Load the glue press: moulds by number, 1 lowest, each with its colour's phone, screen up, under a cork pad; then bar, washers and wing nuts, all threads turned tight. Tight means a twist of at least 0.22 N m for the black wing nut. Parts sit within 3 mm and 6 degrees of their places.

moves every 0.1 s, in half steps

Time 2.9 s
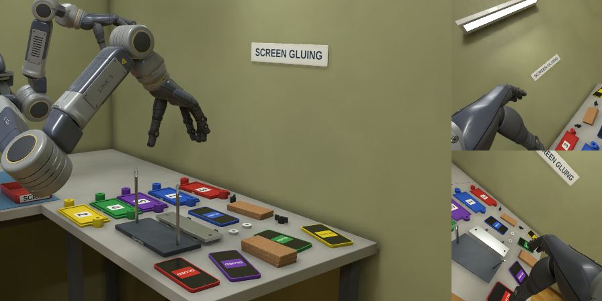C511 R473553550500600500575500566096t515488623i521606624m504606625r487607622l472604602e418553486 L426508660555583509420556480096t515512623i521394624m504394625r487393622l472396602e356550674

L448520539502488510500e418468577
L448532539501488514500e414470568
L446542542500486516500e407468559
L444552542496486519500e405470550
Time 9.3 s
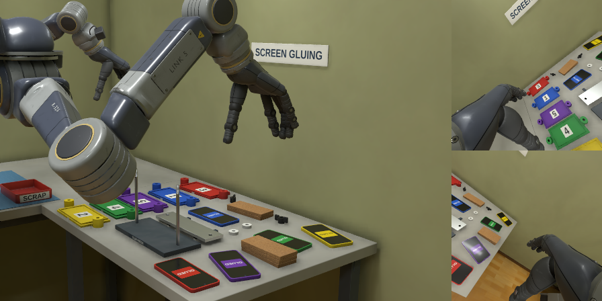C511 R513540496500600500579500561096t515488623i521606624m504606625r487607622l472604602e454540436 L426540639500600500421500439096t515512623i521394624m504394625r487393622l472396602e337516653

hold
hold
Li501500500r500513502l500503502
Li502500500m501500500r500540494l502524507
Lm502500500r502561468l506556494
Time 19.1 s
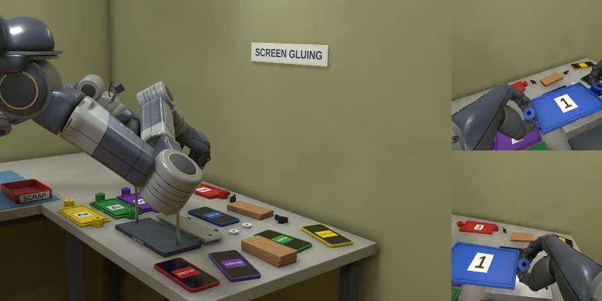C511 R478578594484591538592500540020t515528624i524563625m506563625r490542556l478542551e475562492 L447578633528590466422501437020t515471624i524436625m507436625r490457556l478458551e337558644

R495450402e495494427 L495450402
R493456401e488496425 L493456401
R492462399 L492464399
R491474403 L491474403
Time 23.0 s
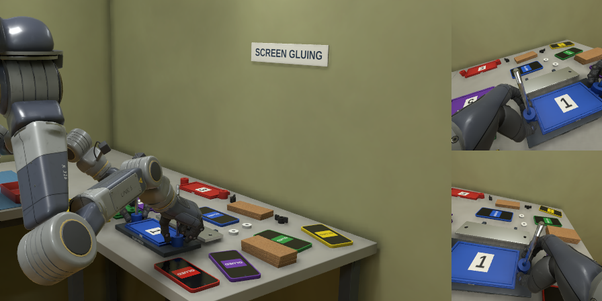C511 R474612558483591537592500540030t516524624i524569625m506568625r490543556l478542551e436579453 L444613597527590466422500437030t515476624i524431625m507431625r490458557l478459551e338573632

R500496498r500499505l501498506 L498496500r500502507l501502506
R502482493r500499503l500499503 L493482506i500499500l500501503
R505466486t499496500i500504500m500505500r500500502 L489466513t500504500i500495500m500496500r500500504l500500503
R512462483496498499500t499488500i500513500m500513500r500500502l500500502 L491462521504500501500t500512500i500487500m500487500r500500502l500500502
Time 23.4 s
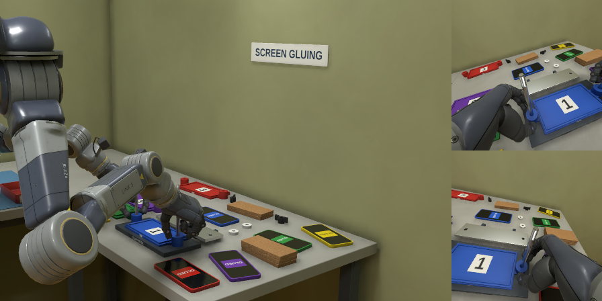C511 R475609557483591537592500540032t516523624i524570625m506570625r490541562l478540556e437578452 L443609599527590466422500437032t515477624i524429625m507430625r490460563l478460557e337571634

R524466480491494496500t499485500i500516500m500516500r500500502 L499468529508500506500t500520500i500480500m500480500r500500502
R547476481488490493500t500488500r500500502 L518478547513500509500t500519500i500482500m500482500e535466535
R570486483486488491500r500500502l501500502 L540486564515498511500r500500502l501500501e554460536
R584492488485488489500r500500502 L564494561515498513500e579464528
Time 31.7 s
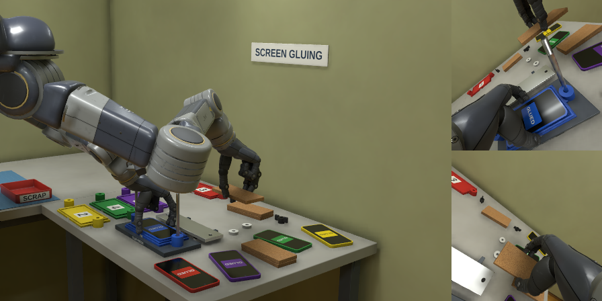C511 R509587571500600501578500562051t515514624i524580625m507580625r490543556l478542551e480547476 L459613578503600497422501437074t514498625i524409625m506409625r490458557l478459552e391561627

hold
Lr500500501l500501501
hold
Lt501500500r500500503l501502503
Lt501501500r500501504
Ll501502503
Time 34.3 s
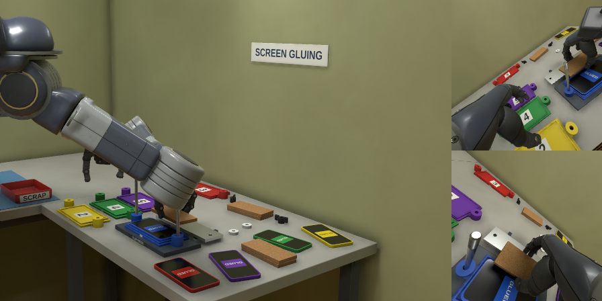C511 R469606585500600500579499562052t516513624i523581626m507581626r490542558l478541553e476561494 L417593622508599485413500450075t515498625i524408625m506408625r490460566l478461559e318552640

R466508477 L427526571498504499500e391456450
R467506473 L424524570498504499500e406448451
R469504475 L425522565497504497500e423444453
R472504478 L429520556497504497500e441446459
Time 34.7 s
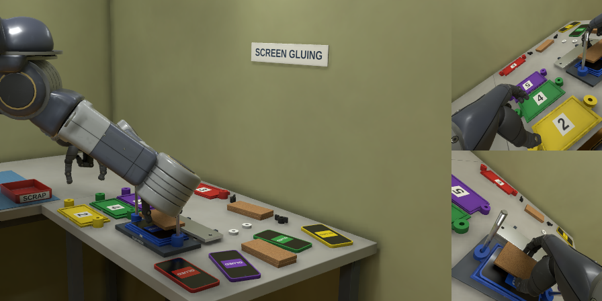C511 R461607580500600501579499562052t516513624i523581626m507581626r490542558l478541553e475563492 L401599636510598483412501453075t515498625i524408625m506408625r490460566l478461559e296541629

R479504482 L444514540498504499500e460462469
R487502489 L462510523
R494500493 L481506509
hold
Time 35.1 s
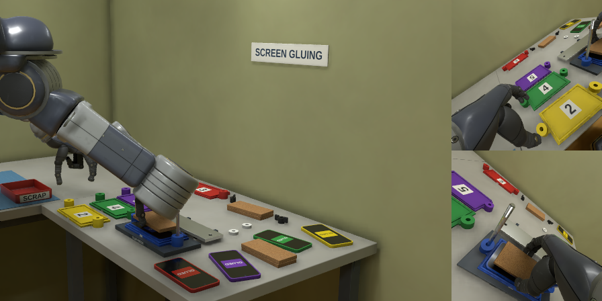C511 R459608578500600500579499562052t516513624i523581626m507581626r490542558l478541553e474564491 L394601641510598482411500454075t515498625i524408625m506408625r490460566l478461559e290535624

Rt499506500i500497500r500500501 L500498498
R500500498
hold
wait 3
L501498496
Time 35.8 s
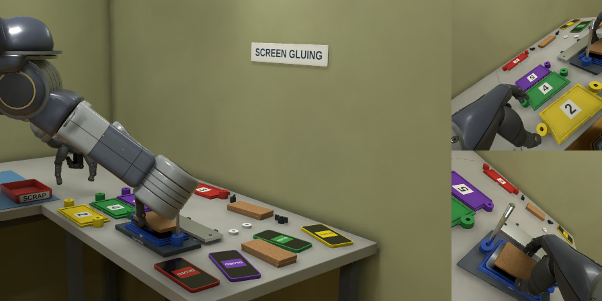C511 R459608578500600500579500562052t515513625i524581626m507581626r490542559l478541553e474564491 L394601641510598482411500454075t515498625i524408625m506408625r490460566l478461559e290535624

R501498496
hold
L499500496
R500500498
hold
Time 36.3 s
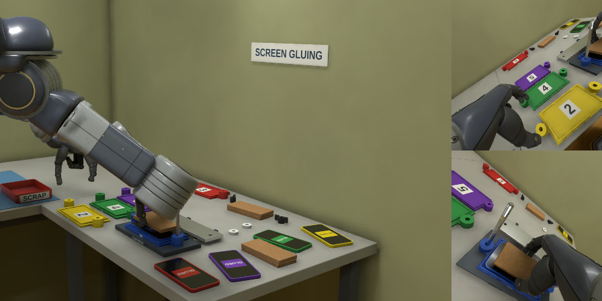C511 R459608578500600500579500562052t515513625i524581626m507581626r490542559l478541553e474564491 L394601641510598482411500454075t515498625i524408625m506408625r490460566l478461559e290536624

R500504498 L500498498
R500510498
R500514498500502500500t500503500i500499500m500498500
R499512496t500499500i500499500m500499500
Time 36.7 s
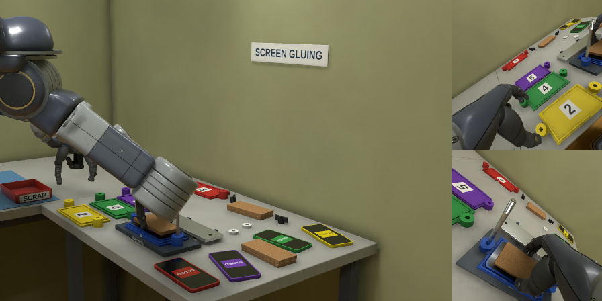C511 R459610578500600500579500561053t515513625i524581626m507581626r490542559l478541553e473565490 L394601641510598482411500454075t515498625i524408625m506408625r490460566l478461559e290536624

R499508496t500498500i500502500m500502500
Rt500497500i500503500m500503500
Rt500497500i500505500m500505500
Rt500497500m500505500
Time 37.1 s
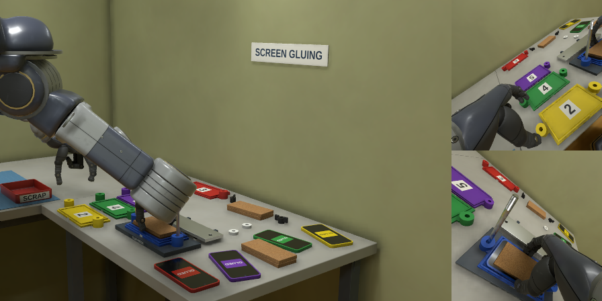C511 R459611578500600500579500561058t515510625i524584626m507583626r490542559l478541553e473565490 L394601641510598482411500454075t515498625i524408625m506408625r490460566l478461559e290536624

hold
Rr500500502l500500502
Rr500499504l501498503
R500498498t500505500i500496500m500495500r500498507l501498506
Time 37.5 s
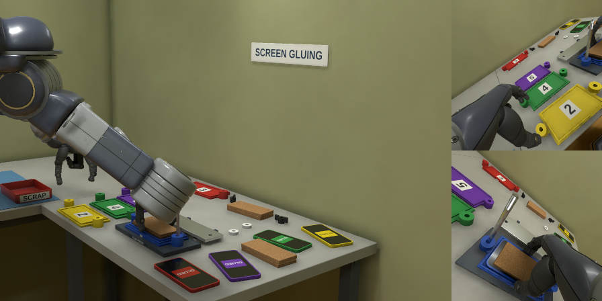C511 R459611578500600500579500561063t515508625i524586626m507586626r490542561l478540555e473565490 L394601641510598482411500454075t515498625i524408625m506408625r490460566l478461559e290536624

Rt500505500
Rm500495500
R500498498t500504500i500496500m500498500
R500498498i500496500m499500500
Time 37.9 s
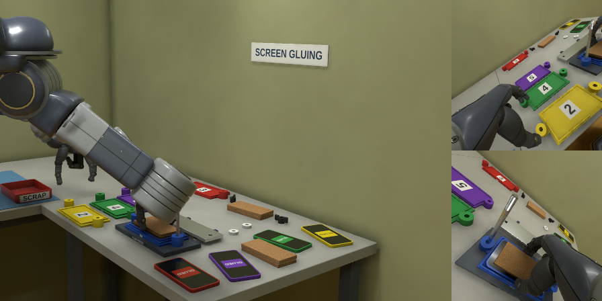C511 R460611578500600500579500561054t515512625i524582626m507582626r490540566l479539559e473565490 L394601641510598482411500454075t515498625i524408625m506408625r490460566l478461559e290536624

R500496498t500499500i500499500
Rt501503499i500499499m500497499r500500499
Rt501508499i499497499m500495499r500500497l500501498
R500498498t501512499i499495500m500494499l501500497
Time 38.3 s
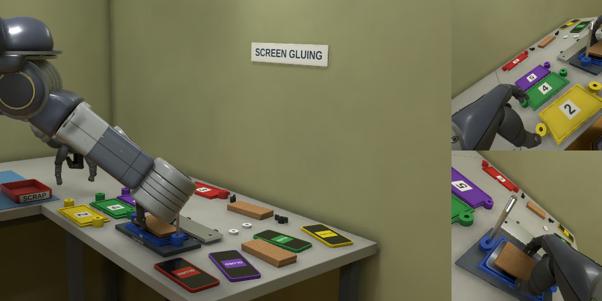C511 R460610578500600500579500561053t515513624i524581625m506581625r490540565l479539559e473565490 L394601641510598482411500454075t515498625i524408625m506408625r490460566l478461559e290536624

Ri499495500r500500497l501500497
Rt501512499i500493500m500493499r500500497l501501498
Rt500511499r500500497l501500498
Rr500500497l500500498
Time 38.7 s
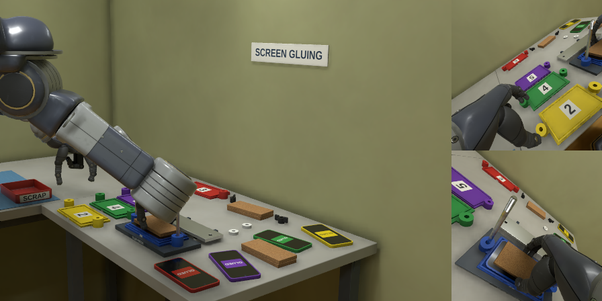C511 R460610578500600500579500561051t515514624i524580626m506580625r490540562l479540556e473565490 L394601641510598482411500454075t515498625i524408625m506408625r490460566l478461559e290536624

Rr500500497l500500498
hold
Rt500510499i499495499m500495499r500501497l500501498
R498500500t500509499l500501498
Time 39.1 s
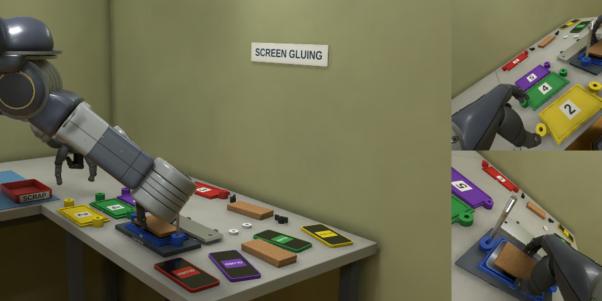C511 R460610578500600500579500561051t515513624i524580625m506580625r490541558l478540553e473565490 L394601641510598482411500454075t515498625i524408625m506408625r490460566l478461559e290536624

Rt500504500i500498500m500498500r500500499l500500499
R498502500t500501500i501500500m500499500r500499501l500499501
R500502498t500499500i500502500m500502500l500500501
R500502498t500498500i500503500m500503500r500500501l500500501
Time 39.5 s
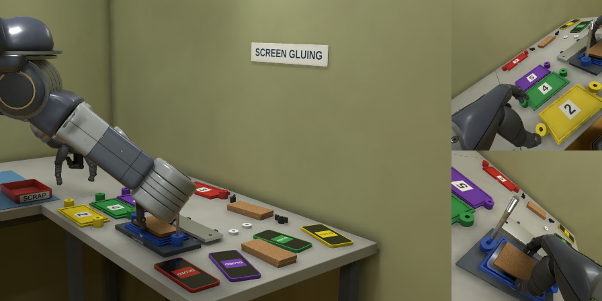C511 R459611578500600500579500561055t515512624i524582625m506582625r490540558l478540553e473566491 L394601641510598482411500454075t515498625i524408625m506408625r490460566l478461559e290536624

Rt500497500i500504500m500504500
Rt500496500i500504500m500504500r500500502l500500502
Rr500500503l501498503
Rm500501500r500500504l501498503
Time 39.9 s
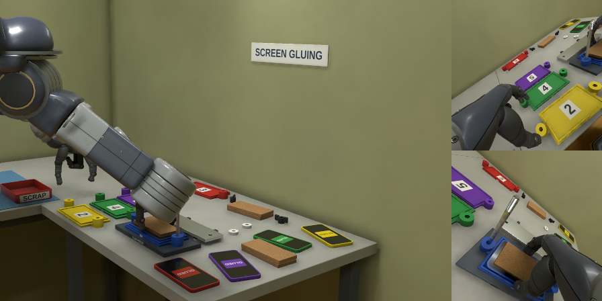C511 R459611578500600500579500561062t515508624i524586625m506586625r490540561l478539555e473566491 L394601641510598482411500454075t515498625i524408625m506408625r490460566l478461559e290536624

Rr500500502l501499503
R499490496r500500502 L500500498498502500500t500493500i500508500m500509501
R499472496r500500502 L497502497496502499500t500489500i500512500m500512501
R495462497502500501500t500508500i500491500m500492500r500500503l500501502 L495506497495502497500t500489500i500511500m500512500
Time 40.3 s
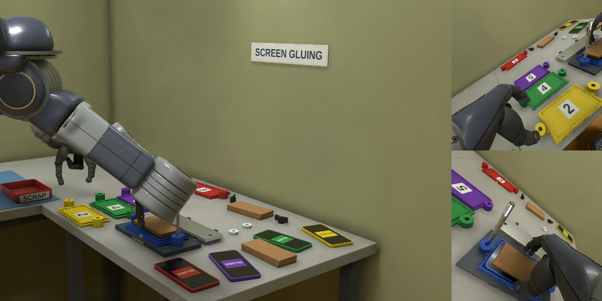C511 R459607578500600501579500561063t515508624i524586625m506586625r490540564l479539558e473565491 L394601640510597479411500455059t515491625i524417626m506417626r490460566l478461559e290535624

R489462498507500502500t500512500i500488500m500488500e506492501 L495508497495502495500t500490500i500512500m500512500
R472472496510500506500i500489500m500489500e500500498 L495506497495502497500t500491500i500505500m500505500
R449482494510500508500t501503500i500499500m500498500e490514500 L495506495493502498500t500498500i500505500m500505500
R426492493513500509500t501500500i500498500m500498500e481526507 L495508495493502498500t500497500e500500500
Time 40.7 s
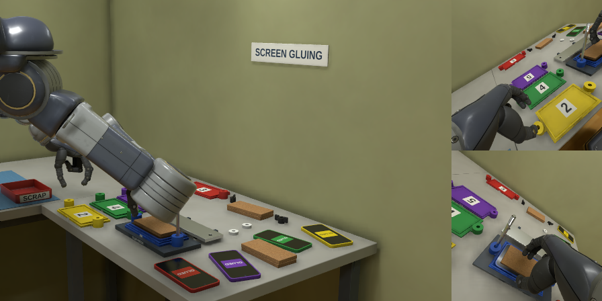C511 R451602578495600507579499561042t515518625i524575625m506575625r490540566l479539559e473566491 L393603640512596475410500456043t515483625i524425626m506425625r490460566l478461559e290536623

R410498493513500511500t501500500e477532514 L495510497493502498500t500500499e501494504
R403500501513500511500t500505499i499495499m500496499r500501498l500500498e471536524 L495510495493504496500t500494499i499503499m500503499r500500498l501499499e501492506
R406500512515500511500t500502500i500499500m500499500r499500500l500499500e467536533 L495508497493504496500t500498500i499501500m500501500r501500500l501500500e500496502
R419500530515500513500t500506499i500497499m500497499r500500499l500500499e467534541 L493508496491504496500t500495500i499503500m500503500r500500498l500500499e500504498
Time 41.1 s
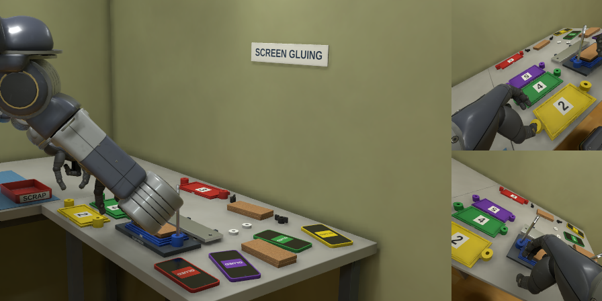C511 R431602580487597518579499561037t515520624i524572625m506573625r490540565l478539559e467573496 L392605639514594469409500459037t515479624i523428625m506428625r490460565l479461559e290535623

R432500549515500513500t499500500i500501500m500501500r500500502l500500501e469528549 L495510495491502496500t500501500i500499500m500499500r500500501l500500501
R451502563515500511500t500499500r500500501e473522550 L495510495493502498500t500501500m500499500
R467504570515500511500i500502501e477514542 L495508495493502498500
R482510560513500511500 L495506495493504496500
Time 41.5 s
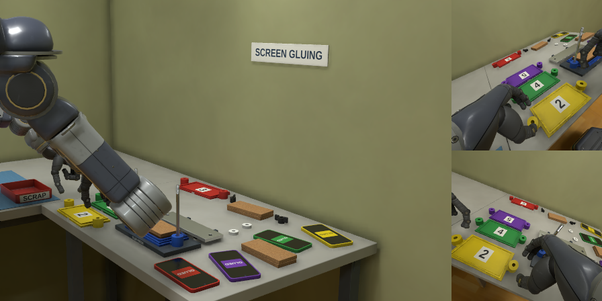C511 R420603594479594528580500561038t515520624i524573625m506573625r490540566l478539559e460578506 L391607638516592463408500461038t515480624i523427625m506427625r490460566l479461560e289538622

R493518539511500510500 L495506495495504497500
R500524518508500506500 L495504495495502497500
R501524504 L497502495
R500518500502500500500 L497502497498500499500
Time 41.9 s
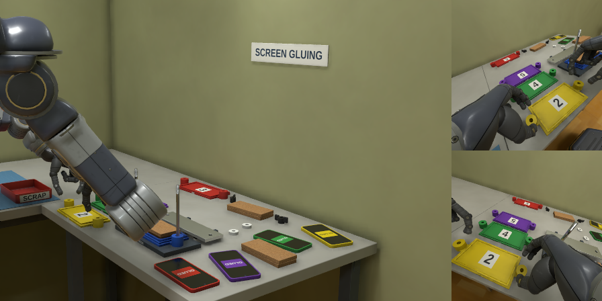C511 R420608599475592532580501561038t515520624i524573626m506573625r490540566l478539559e458580506 L391608638517590460408501462038t515480624i523427625m506427625r490460566l479461560e289542619

R500510498
hold
hold
hold
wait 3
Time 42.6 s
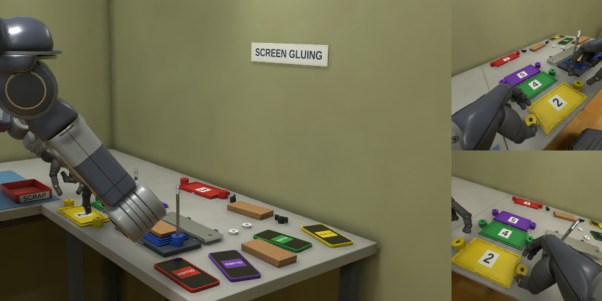C511 R420609599475592532580500561038t515520624i524573626m506573625r490540566l478539559e458580505 L390609638517590459408501462038t515480624i523427625m506427625r490460566l479461560e289542619

R501516498502500500500 L500516498500500502500
R501532498t500504500i500495499m500497500e499502486 L498532499500502502500t500496500i500503500m500504500
R500536498t500505500i500494499m500496500e499502488 L500536498t500495500i500504500m500505500
R500530498i500495500m500496500e498502492 L500528500m500505500
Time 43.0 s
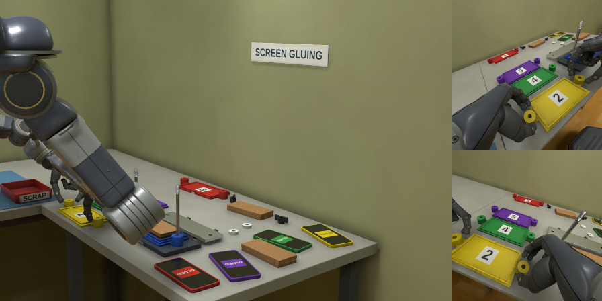C511 R420615599476591533580500561031t515524624i524569625m506570625r490540566l478539559e458581503 L390615638516590459407500463031t515476624i523430625m506431625r490460566l479461560e290545619

R500516498t500504500i500497500m500496500 L500516498t500496500i500504500m500505500
R500504498t500503500i500497500m500496500 Lt500496500i500504500m500505500
Rt500503500i500496500m500496500 Li500504500m500505500
Rt500504500i500496500m500496500 Lt500496500i500504500m500505500
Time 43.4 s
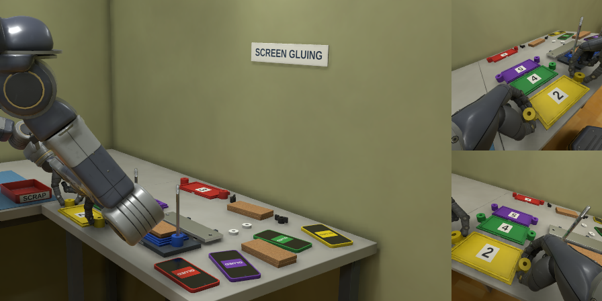C511 R420616599476591533580499561024t515527624i524565625m506566625r490540566l478539559e457581503 L390616638516590459407500463024t515473624i523434625m506435626r490460566l479461560e291547619

Ri500496500m500496500 Lt500501500i500504500m500500499
Rt499499500i500501500m500498500 Li500504500m500499499
R499494496t500506498i499498499m500498499r500500499 L500494498t500496499i500501500m500503499
R499486496t501513496i499495498m500496498r500500497l501500498 L500486498t501488497i500502499m500506499r500500498l500500498
R500476498t501516496i499493498m500495498 L500476498t501487497r500500497l501500497
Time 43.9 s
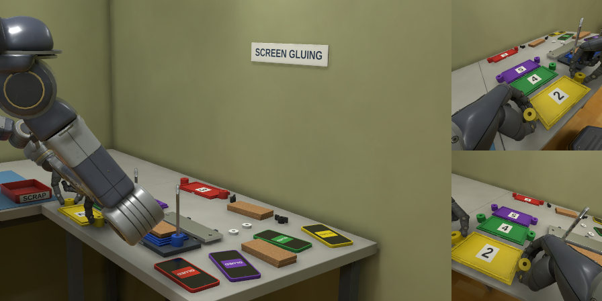C511 R420615599476591533580500561021t516528624i523564625m506565625r490540565l478539559e457581503 L390615638516590459407500463022t515473624i524436626m507437625r490460566l479461559e291546619

R500472498t501514497m500494498r500500497l501501497 L500472498t500491498i499503499
R500480498i499493498r500500497 L500480498t500490498i499505499m499506498r500500497l501499497
Ri499492498m499493497l501500498 Lt500489497i499506498r500500497
Rt501515496i499491498m499492497r500500497l500500498 Lt501487497i499507498m499507497l500500498
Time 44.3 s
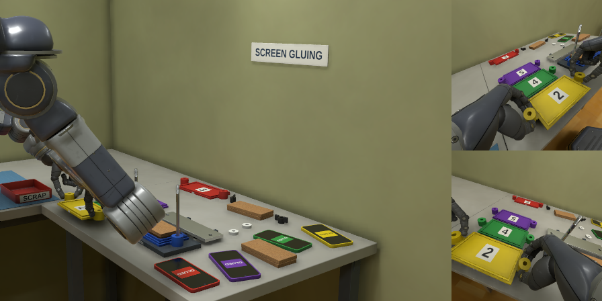C511 R420611599476591533580500561020t516529624i524564625m506565625r490540561l479540556e458581504 L390611638516590459407500463020t515472624i523436625m506437625r490460562l479460556e290544619

Rl500500498 Lt501485496i499507498m500508497r500500497l500500498
Rt501515495r500501497l500500498 Lt502483496i499508498l500500498
Rm500493497r500501497l500501498 Lt502483495r500499497l500499498
R501496494 L501496494l500499498
R510484481 L508484482t501484495m500509496r500499498l500499498
